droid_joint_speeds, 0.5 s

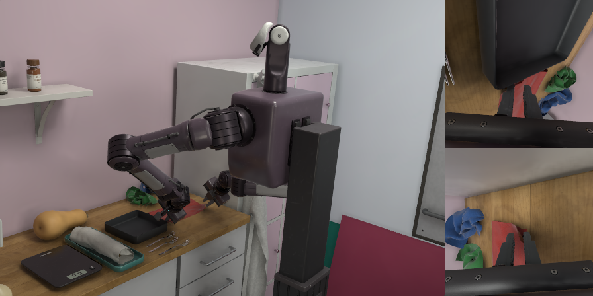R joints -18 6 -20 108 37 -46 -106, 478 -210 919, 66 -19 -72, -74 -7 -66, 14. L joints 71 32 -125 103 4 -46 33, 488 24 918, 65 -31 -69, 75 11 65, 14. Torso joints 883. Base. Camera -760 1257 1708, 60 -75 -27, -77 -64 6

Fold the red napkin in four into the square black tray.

[-0.11, 0.00, -0.06, 0.16, 0.14, -0.01, -0.12, 0.87, 0.03, 0.09, -0.03, 0.19, 0.05, -0.10, -0.07, 0.87, -0.002, 0.000, 0.000, 0.000]
